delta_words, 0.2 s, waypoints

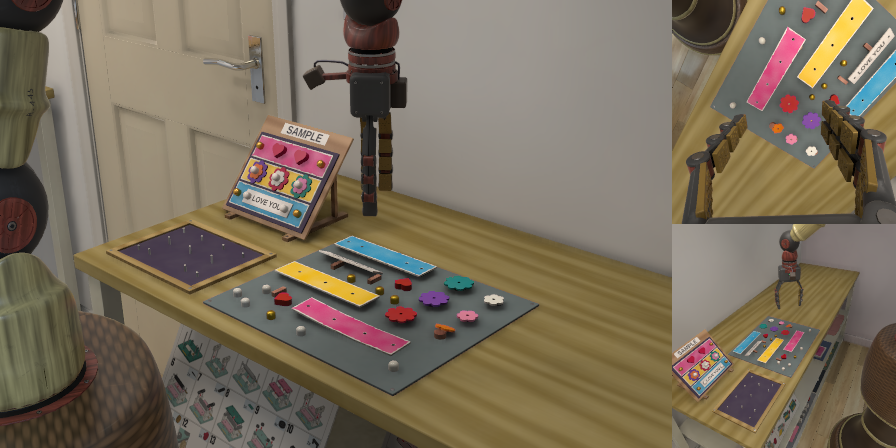R 38 508 1310, 0 100 -1, 13 1 99, 90. Base. Camera 716, -1 39 92, 100 3 0

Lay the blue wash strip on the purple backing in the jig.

R right 7 down 29 away 48 tipaway 1 cw 9 close 40 B500500500
